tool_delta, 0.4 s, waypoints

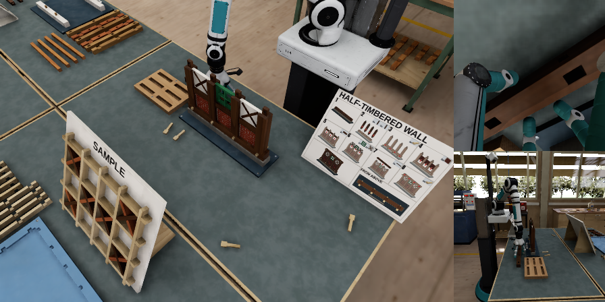R -49 978 1031, 1 100 0, -68 0 -73, 62, tips 0 -35 146, 115 -38 127, 24 33 146, -24 33 147, -109 -35 132. Base. Camera 1007, -1 81 59, 100 1 0

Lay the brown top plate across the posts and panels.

R500500506500500500499t500500500i500500500m500499500r500500500l500500499 B500500500
